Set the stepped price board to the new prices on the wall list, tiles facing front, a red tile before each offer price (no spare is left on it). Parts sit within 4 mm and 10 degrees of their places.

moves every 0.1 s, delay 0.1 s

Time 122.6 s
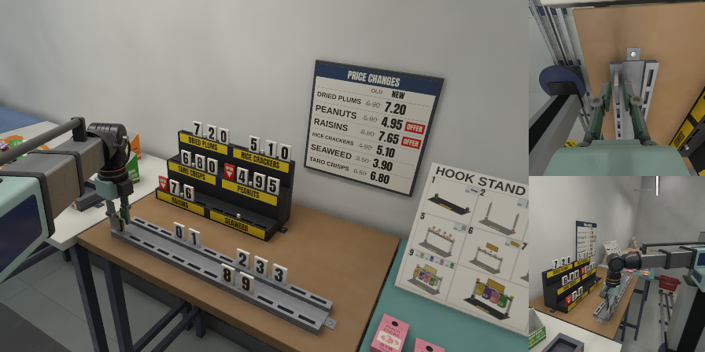C529 R414646438500600500549500587020e414587413

hold
hold
hold
hold
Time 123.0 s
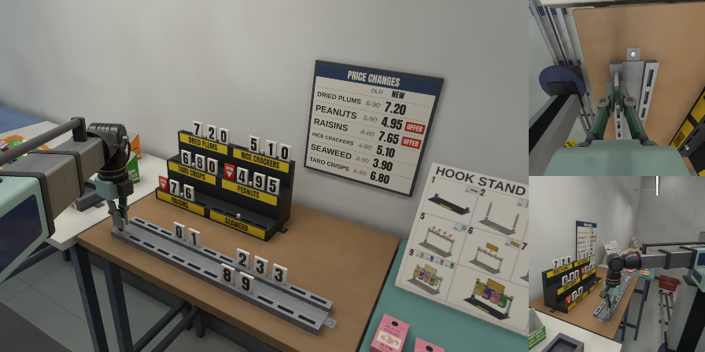C529 R414646438500600500549500587005e414587413

hold
R500498500
R500491500
R500484500
R501480501
R504481502
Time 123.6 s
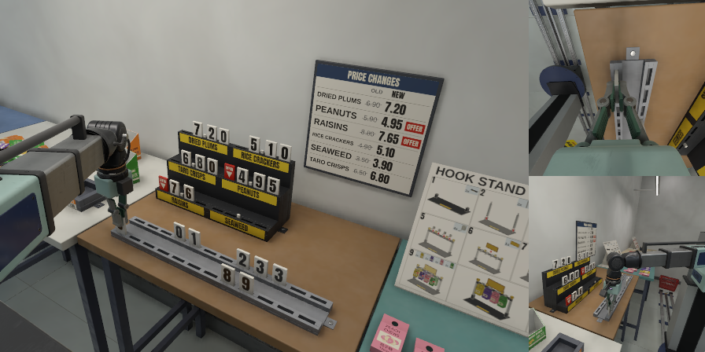C529 R414643438500600500549500587005e414583413

R514484508
R526486515
R539488523
R549489529
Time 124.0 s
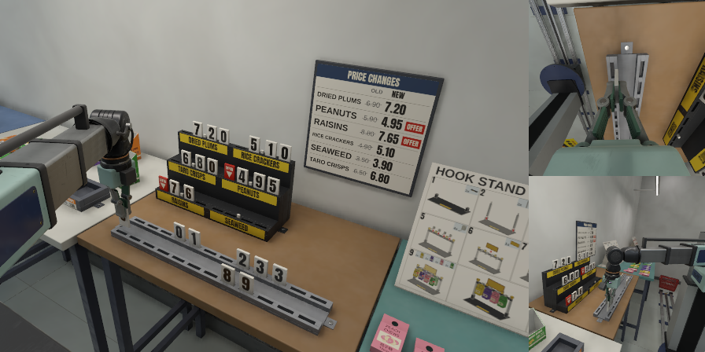C529 R419638440500600500549500587005e420579416

R556491534
R560491537
R562493540
R560495541
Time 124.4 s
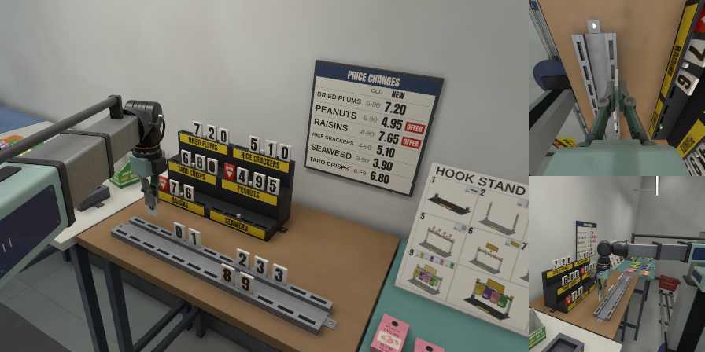C529 R437635451499600500549500587005e437577428

R555497541
R548500539
R536503536
R525507531
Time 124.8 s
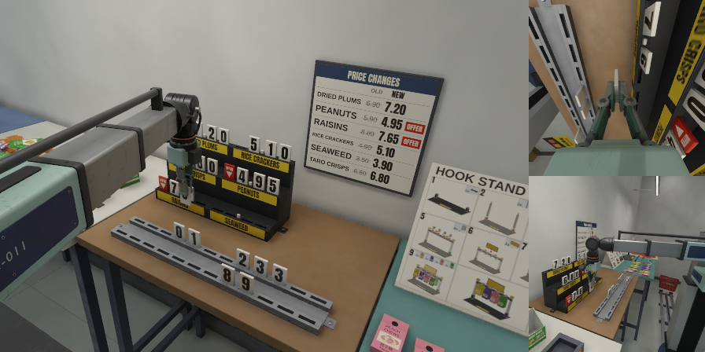C529 R455634463500600500549500587005e452576440

R514510522
R506513511
R502513504
R500513500
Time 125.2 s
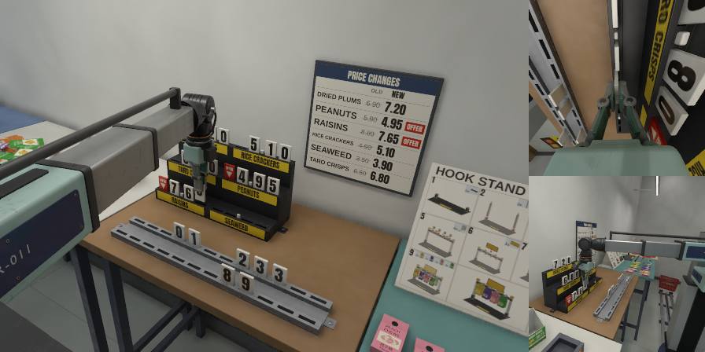C529 R460637470500600500549500587005e455580446

R500509500
hold
hold
hold
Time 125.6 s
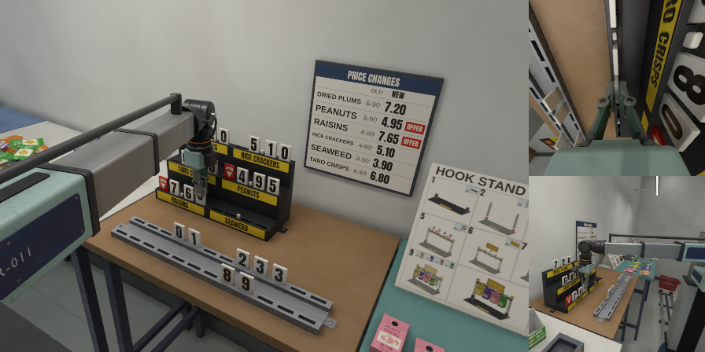C529 R460640470500600500549500587005e455582446

R500505500
R500509500500500500514
R500509500
hold
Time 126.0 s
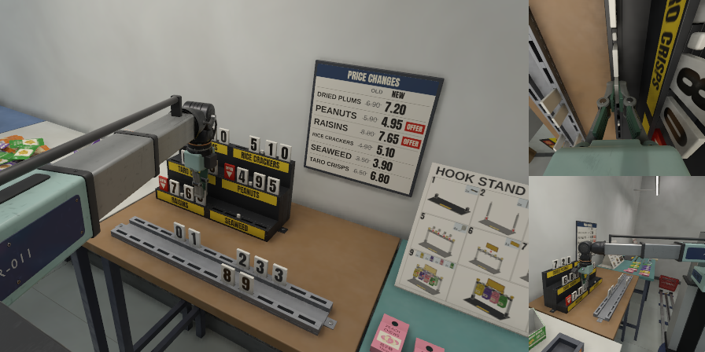C529 R460642470500600500549500587013e455583446

hold
R500499500
R500492500
R501483500
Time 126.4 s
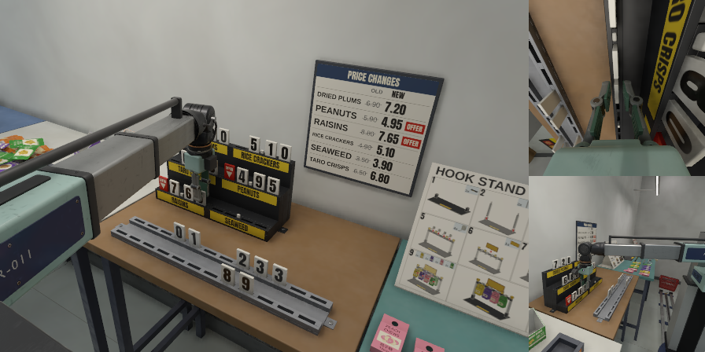C529 R460642470500600500549500587020e455583446

R504475498
R509472494
R517473484
R524476472
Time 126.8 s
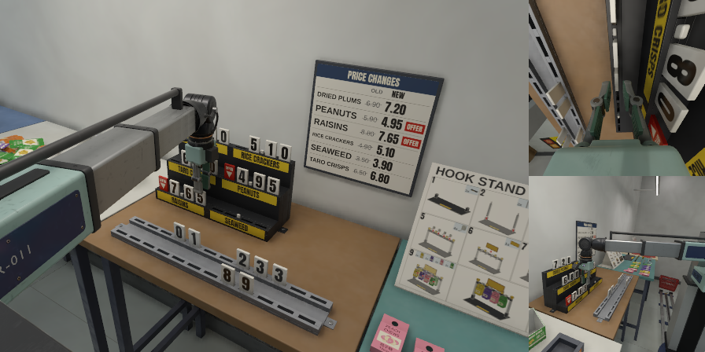C529 R463634468500600500549500587020e457576444

R530483458
R535488448
R539493441
R540496438
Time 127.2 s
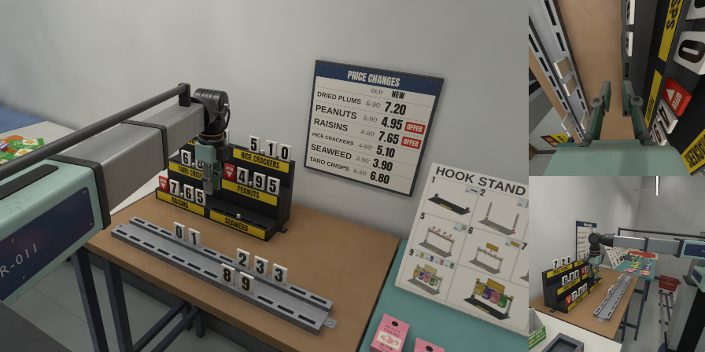C529 R473629453500600500549500587020e466572429

R540500437
R540502437
R540505437
R541508438
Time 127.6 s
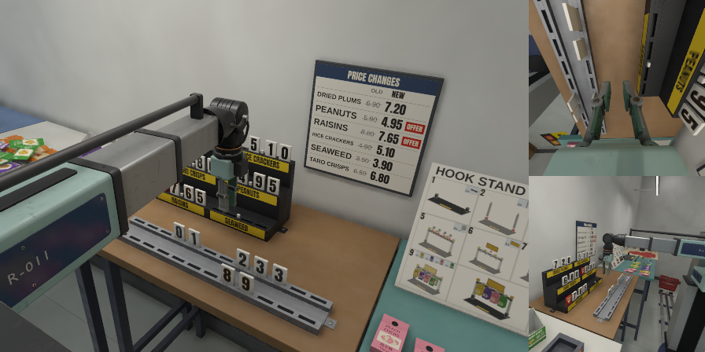C529 R485629432500600500549500587020e476572409

R540511439
R539515442
R536519448
R532524457
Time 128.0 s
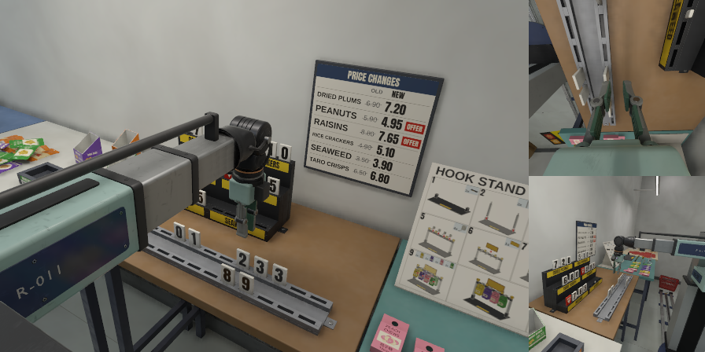C529 R498633412500600501549500587020e486576390

R525529471
R518531483
R511528493
R505522498
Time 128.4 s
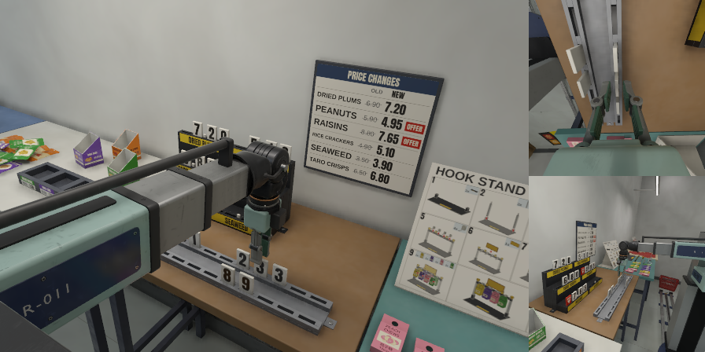C529 R504643404500600500549500587020e491584383

R502513499
hold
R500502500
hold
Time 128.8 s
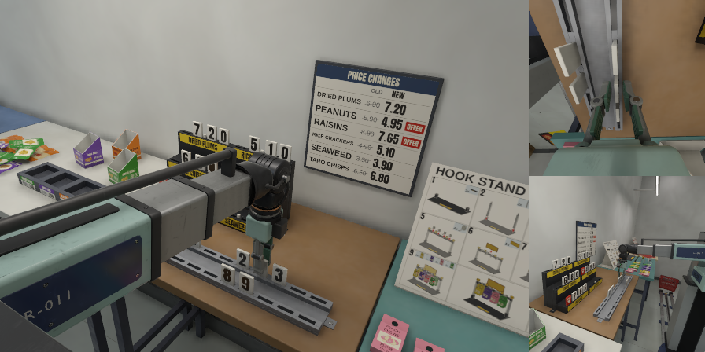C529 R505646404500600500549500587020e491586383

hold
hold
R500500500500500500480
hold
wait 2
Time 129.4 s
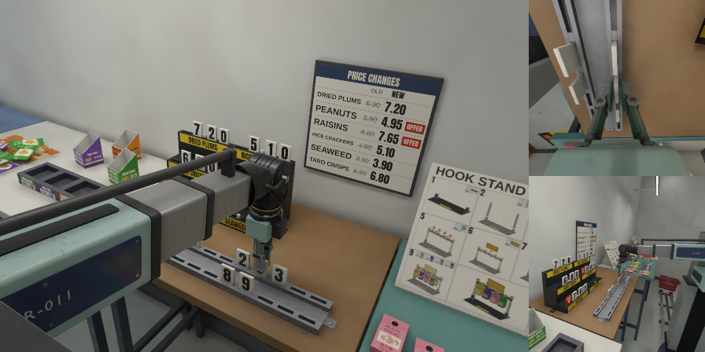C529 R505646404500600500549500587005e491587383

hold
hold
R500495500
R500487500
R500481500
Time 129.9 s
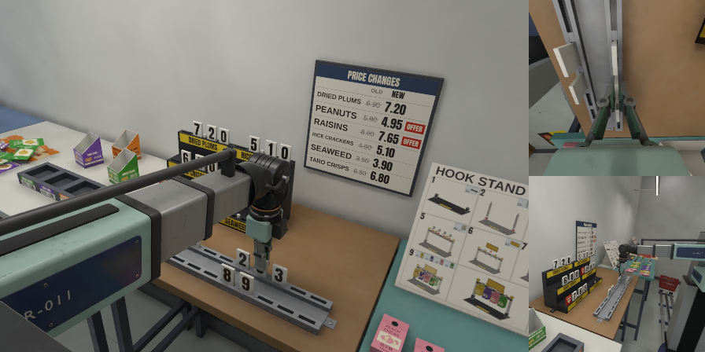C529 R505646404500600500549500587005e491585383

R502478502
R503479508
R503480519
R498481533
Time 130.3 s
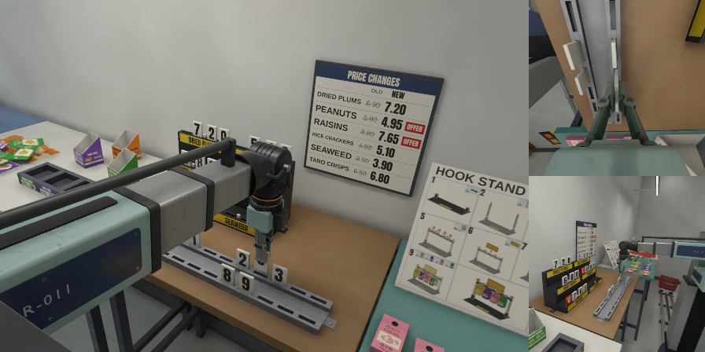C529 R506639405500600500549500587005e492580385

R490483545
R481485555
R473486561
R467488564
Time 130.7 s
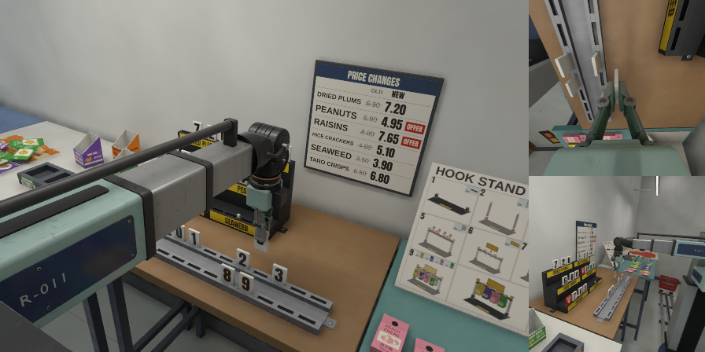C529 R503633420500600500549500587005e489575401

R463491564
R462495563
R463500561
R467507556
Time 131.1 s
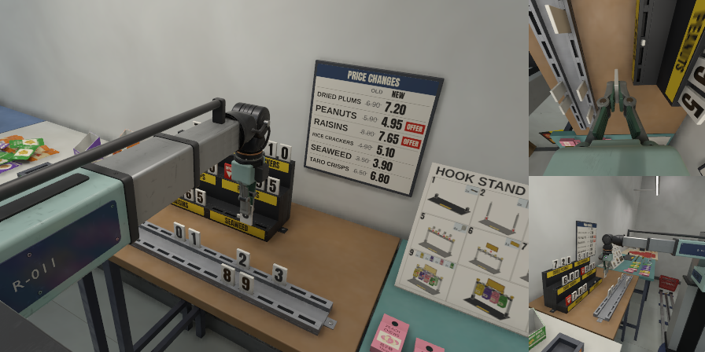C529 R492631441500600500549500587005e480573421

R473515547
R481519534
R489519519
R495517508
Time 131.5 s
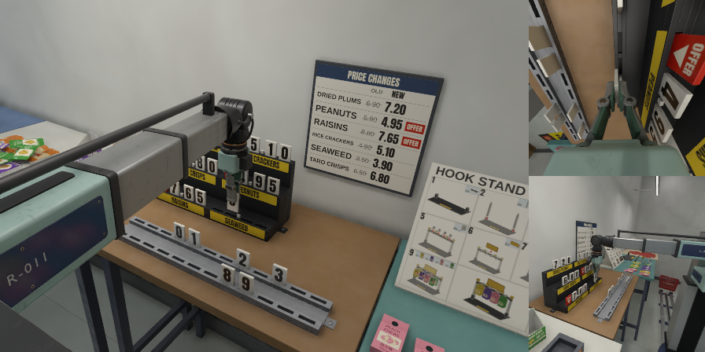C529 R484634455500600500549500587005e476576432

R499514502
R500511500
hold
hold
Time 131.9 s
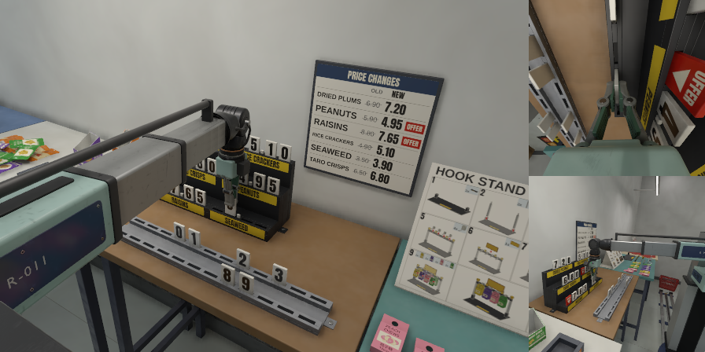C529 R483640457500600500549500587005e475581434

hold
hold
R500505500
R500509500500500500514
R500509500
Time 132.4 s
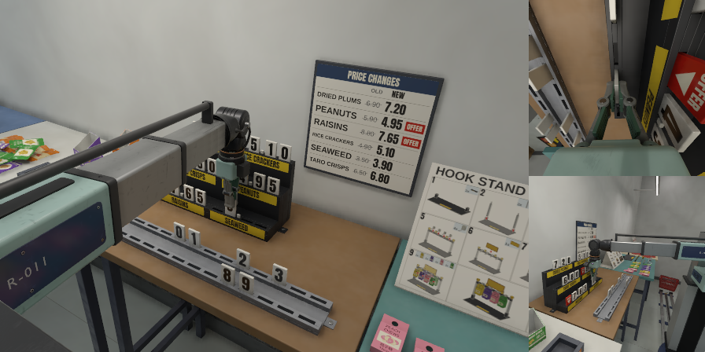C529 R483641457500600500549500587005e475583434

hold
hold
hold
hold
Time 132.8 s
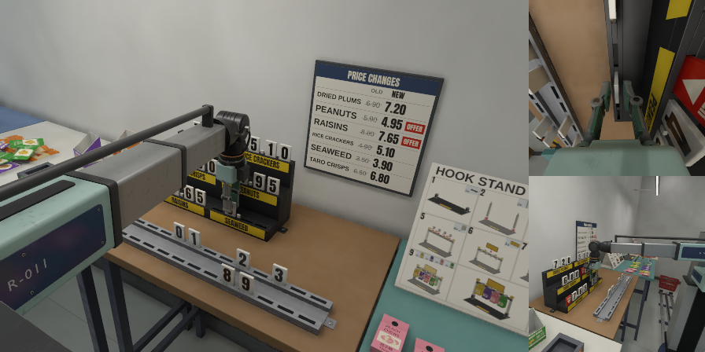C529 R483643457500600500549500587020e475584434

R500499500
R500492500
R501484500
R503475498
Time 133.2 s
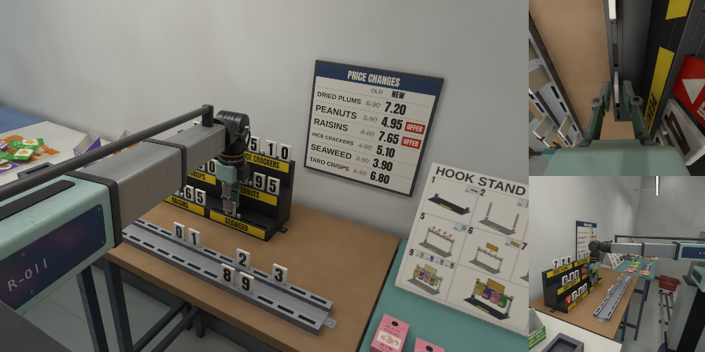C529 R483641457500600500549500587020e475582434

R505472493
R508474480
R510479464
R513485447
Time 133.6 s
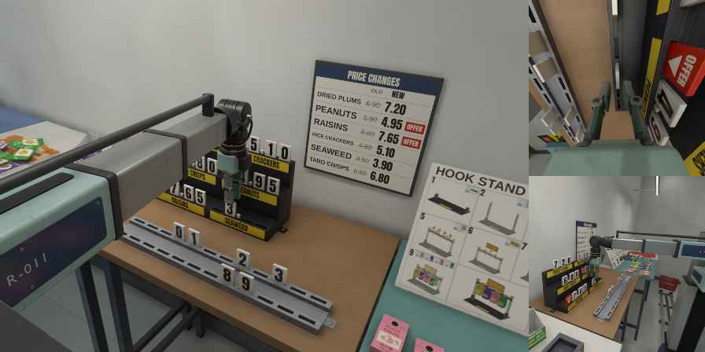C529 R485633454500600500549500587020e476574429

R514490436
R515495429
R515499427
R515502427
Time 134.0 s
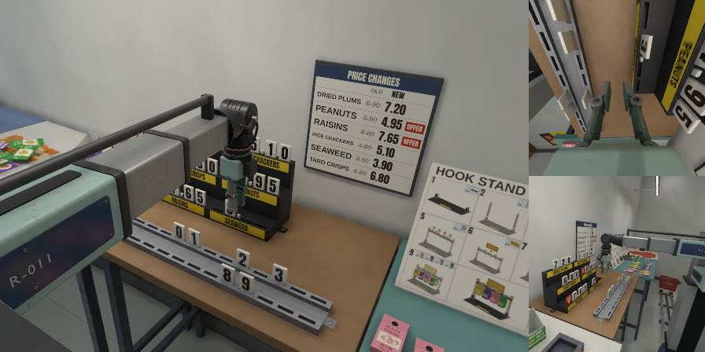C529 R489630433500600500549500587020e479572407

R515505427
R515509427
R515513429
R514518435
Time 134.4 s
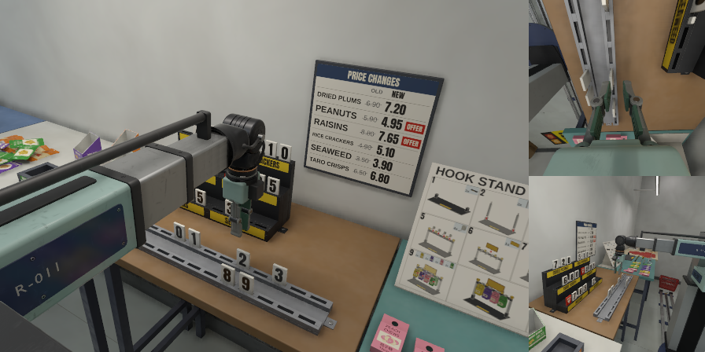C529 R493631409500600501549500587020e481574384

R513523445
R511528462
R509532478
R505529491
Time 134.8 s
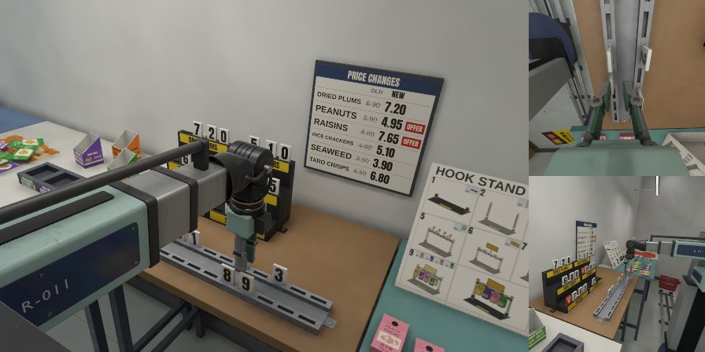C529 R496639392500600501549500587020e483581370

R503522497
R501513499
hold
hold
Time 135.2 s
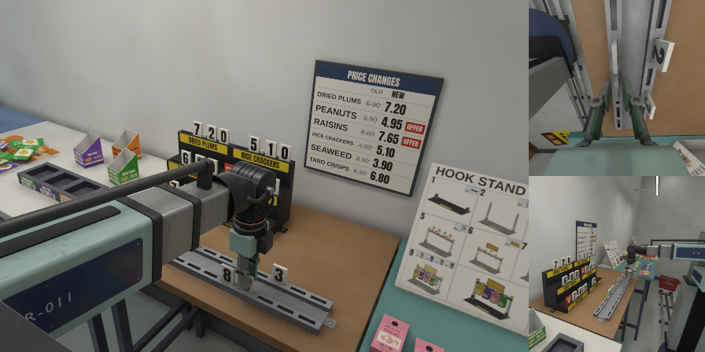C529 R497646390500600500549500587020e484586370

hold
hold
R500500500500500500480
hold
hold
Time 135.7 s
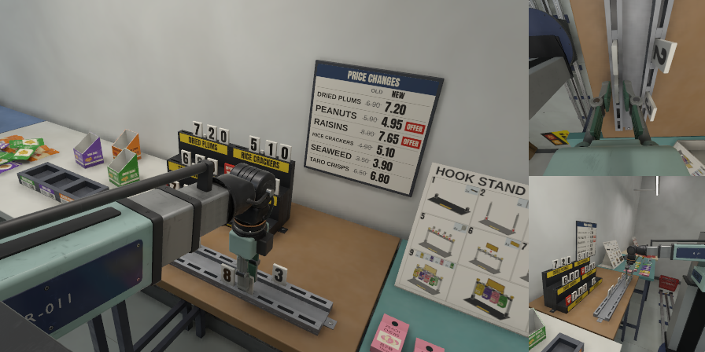C529 R497646390500600500549500587014e484586370

hold
hold
hold
R500495500
R500487500
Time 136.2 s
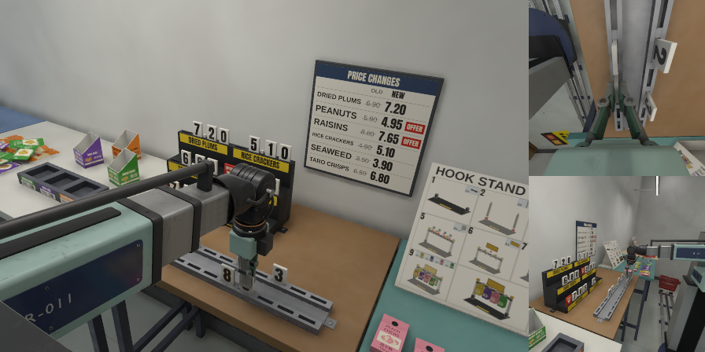C529 R497646390500600500549500587005e484586370

R500478501
R501471503
R502467510
R503466521
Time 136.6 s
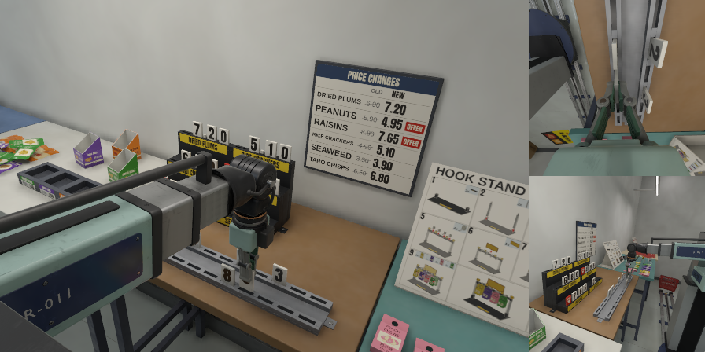C529 R498639391500600500549500587005e484579371

R502468535
R500473548
R497480559
R495488567
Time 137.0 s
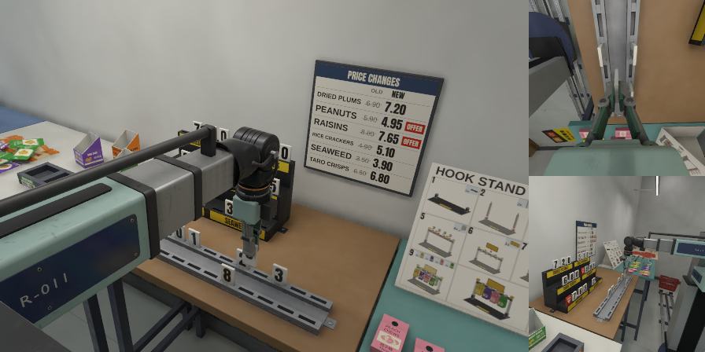C529 R498629402500600500549500587005e485571384

R493497571
R492505573
R491511573
R492515571
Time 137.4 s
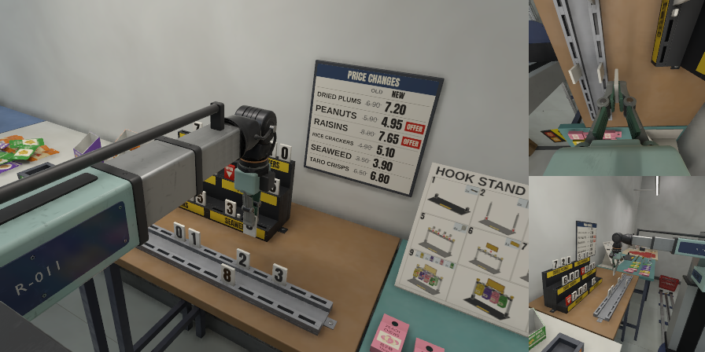C529 R497628425500600500549500587005e485572406

R492517565
R493518557
R495518542
R497517525
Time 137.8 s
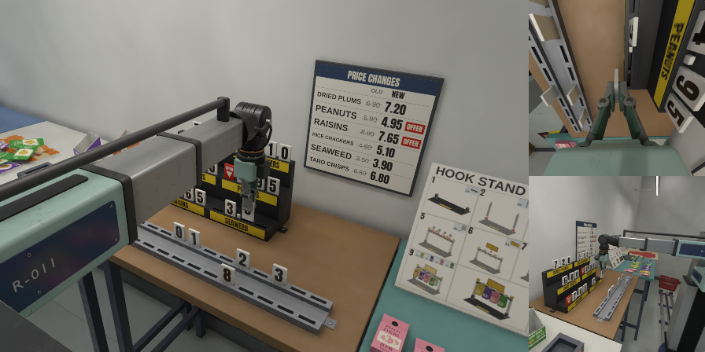C529 R495634446500600500549500587005e485577425

R498516510
R499514502
R500511500
hold
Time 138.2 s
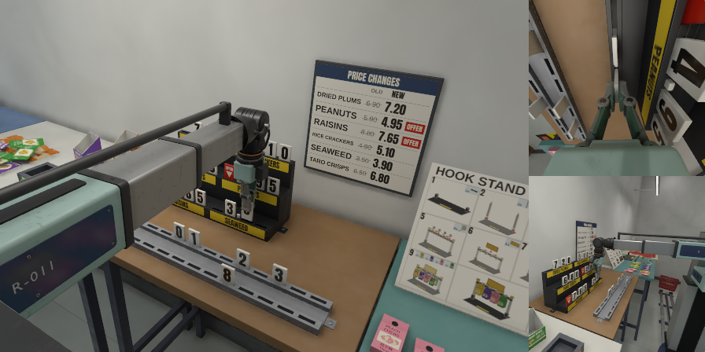C529 R495639451500600500549500587005e485581428

hold
R500501500
hold
hold
R500505500
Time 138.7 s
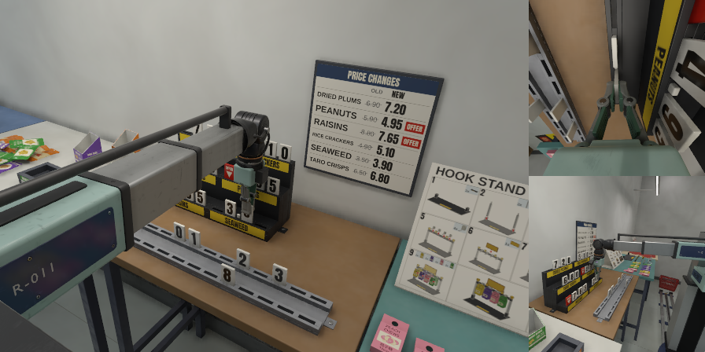C529 R495640451500600500549500587005e485582428

R500509500500500500514
R500509500
hold
hold
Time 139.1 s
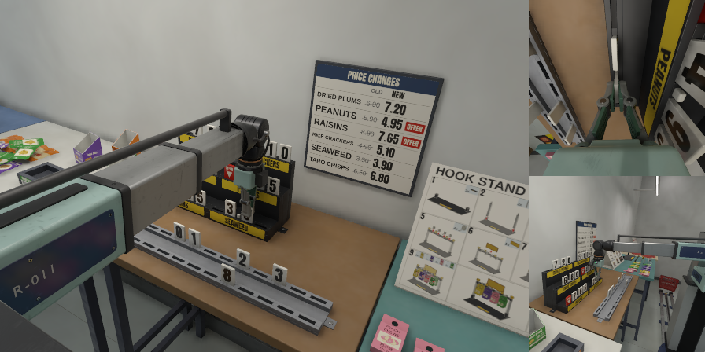C529 R495642451500600500549500587010e485583428

hold
hold
R500499500
R500492500
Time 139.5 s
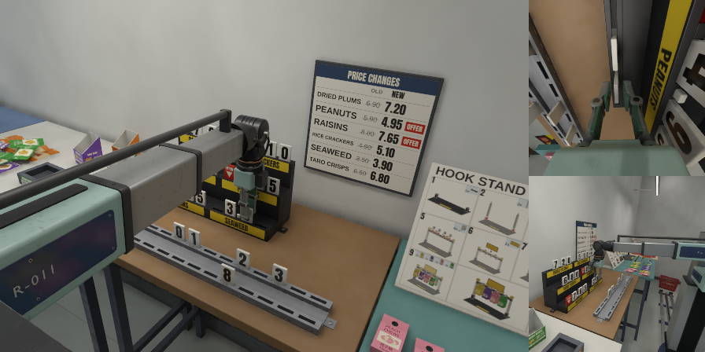C529 R495643451500600500549500587020e485584428

R500484500
R498476500
R494474499
R485476495
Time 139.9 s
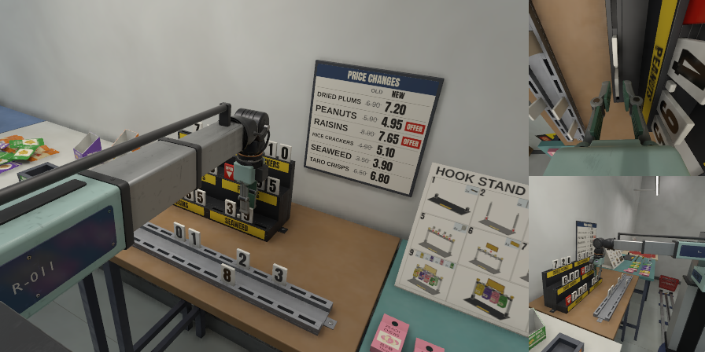C529 R494636451500600500549500587020e484578428

R474481489
R462488482
R452494477
R445499474
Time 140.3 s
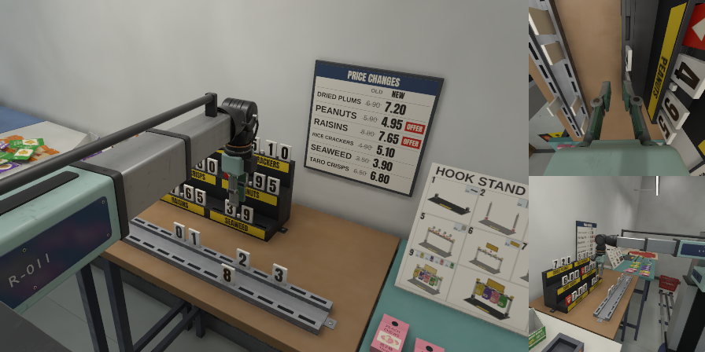C529 R483631446500600500549500587020e475574423

R441504471
R441509471
R444513473
R452517477
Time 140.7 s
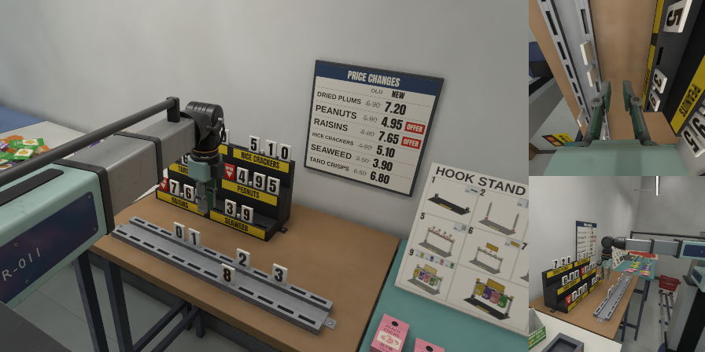C529 R464633438500600500549499587020e457576414

R460521481
R473525489
R484528495
R492526499
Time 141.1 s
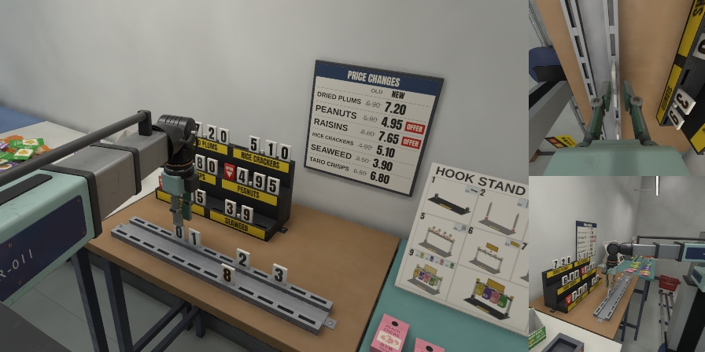C529 R453641433500600500549500587020e448582409

R497520500
R499512500
hold
hold
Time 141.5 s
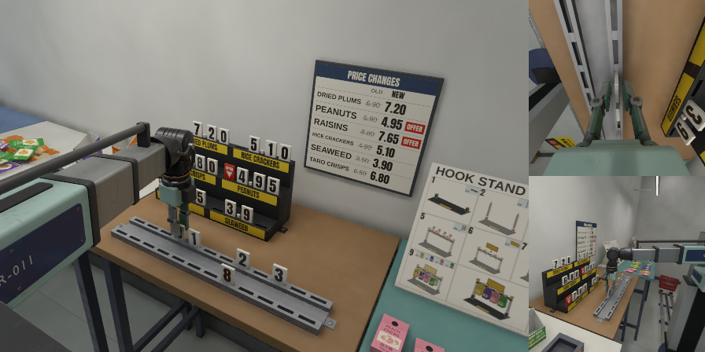C529 R452646433500600500549500587020e447587409

hold
R500500500500500500480
hold
hold
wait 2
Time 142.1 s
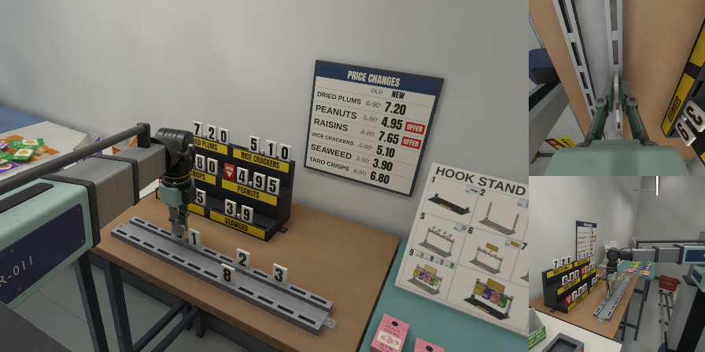C529 R452646433500600500549500587005e447587409

hold
R500499500
R500492500
R501484500
R501478502
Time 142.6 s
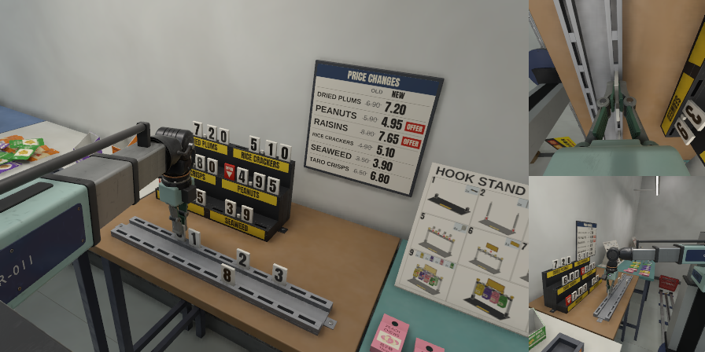C529 R452644434500600500549500587005e447585409

R503478505
R511480512
R523483517
R540485517
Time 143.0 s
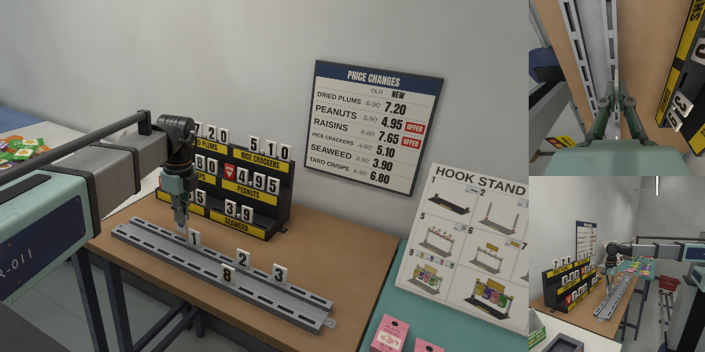C529 R456637436500600500549500587005e450579412

R553488513
R564489507
R570491503
R574493501
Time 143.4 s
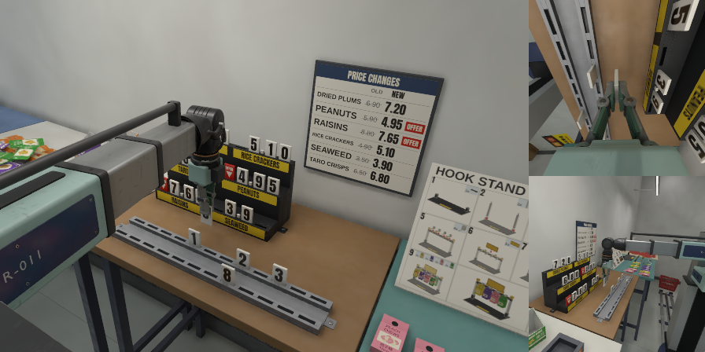C529 R475634439500600500549500587005e467576415

R574496501
R567499505
R557502510
R541506517
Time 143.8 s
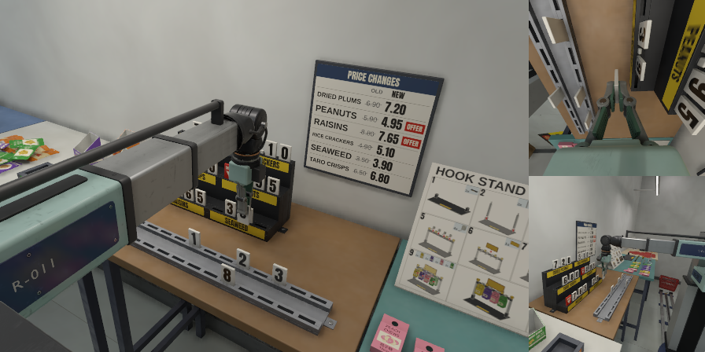C529 R497633440499600500549500587005e487575417

R526510522
R513513518
R506514511
R502514503
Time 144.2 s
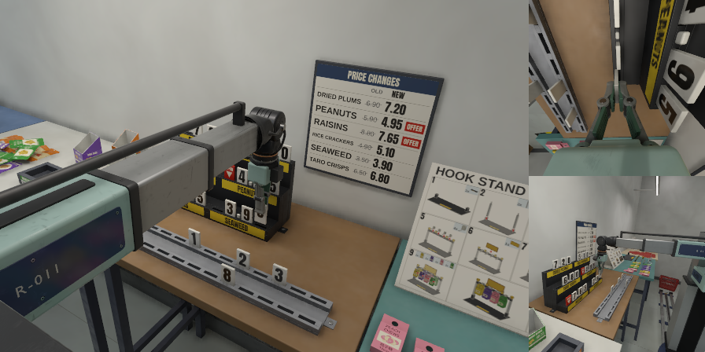C529 R504637445500600500549500587005e493578423

R500513500
R500509500
hold
R500502500
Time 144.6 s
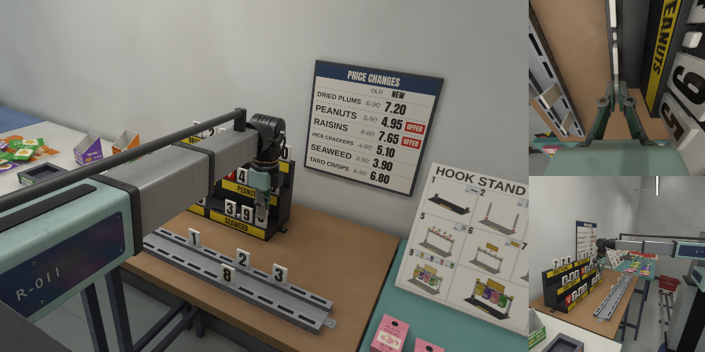C529 R504640445500600500549500587005e493581423

hold
hold
hold
R500505500
R500508500500500500514
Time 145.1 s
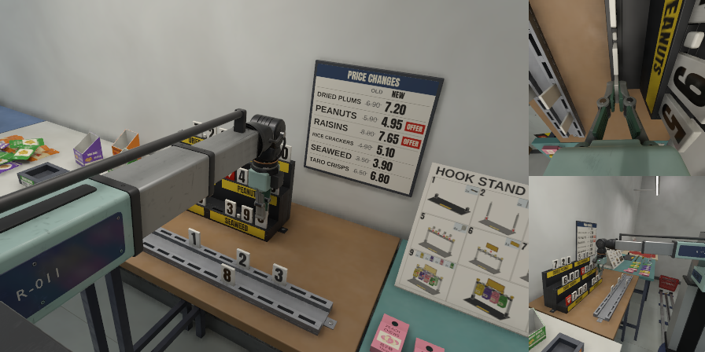C529 R504640445500600500549500587005e493582423

R500508500
R500505500
hold
R500499500
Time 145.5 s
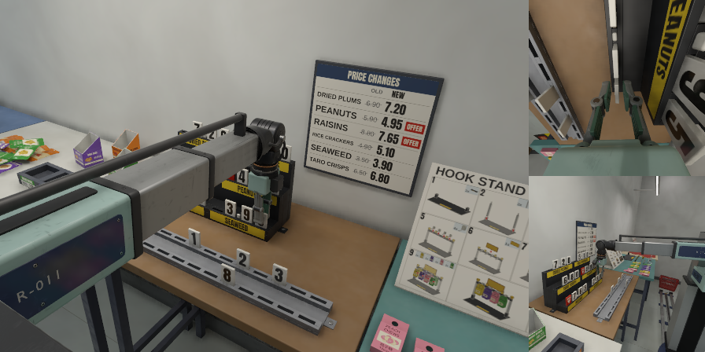C529 R504643445500600500549500587020e493584423

R500492500
R500482499
R501466496
R502452489
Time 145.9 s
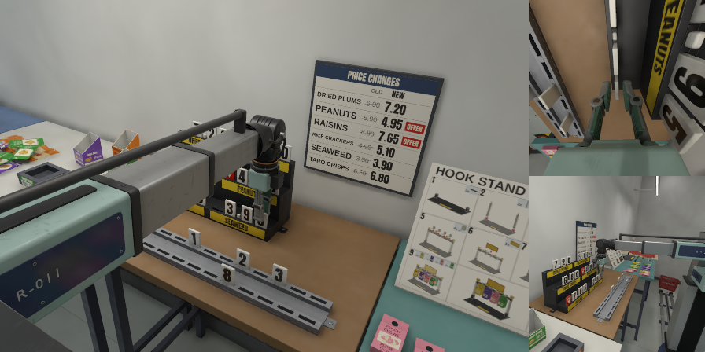C529 R504638445500600500549500587020e493579423

R504446474
R506447459500500500540
R508455445500500500540
R510463438500500500540
